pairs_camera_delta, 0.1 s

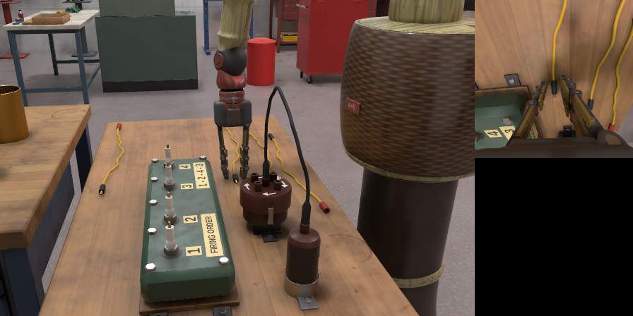R -7 32 1178, 3 97 22, 100 -5 8, 31. Base. Camera 512, 0 -92 -39

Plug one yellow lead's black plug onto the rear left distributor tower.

position x=+0 y=+1 z=+1 rotation rx=-0.3 ry=-0.1 rz=+0.3 grip=-31 | base forward=+0 left=+0 turn_left=+0.0
